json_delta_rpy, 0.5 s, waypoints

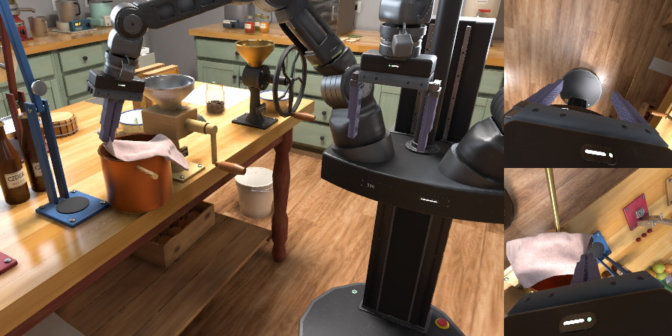R 504 -617 1064, 23 -21 -95, 90 -33 29, 3. L 391 -16 1145, 0 0 -100, 0 -100 0, 110. Camera 1106 127 1427, -77 -45 -45, -51 86 0

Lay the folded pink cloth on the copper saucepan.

{"right": {"position": {"x": 3.8, "y": -2.4, "z": -5.7}, "rotation": {"roll": -0.1, "pitch": 0.0, "yaw": 0.2}, "grip": 0.00}, "left": {"position": {"x": -0.7, "y": 0.2, "z": 0.2}}}
